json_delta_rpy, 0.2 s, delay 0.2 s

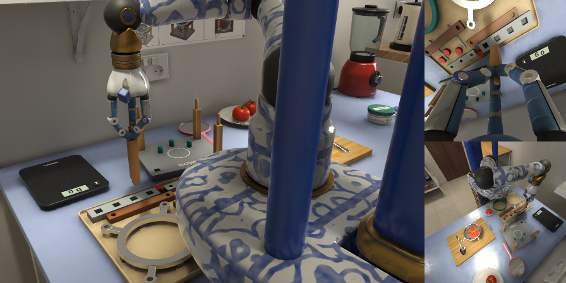R 416 99 183, 0 0 -100, 90 43 0, 3, tips 0 -6 145, 8 4 146, -11 6 146. Base. Camera -299 485 526, 69 -60 -42, -65 -76 1

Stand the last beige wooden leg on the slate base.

{"arm": {"position": {"x": 25.0, "y": -36.8, "z": -10.5}, "rotation": {"roll": 0.2, "pitch": -0.1, "yaw": -2.6}, "grip": 0.11, "index": {"index_x": -0.1, "index_y": 1.3, "index_z": 0.5}}}
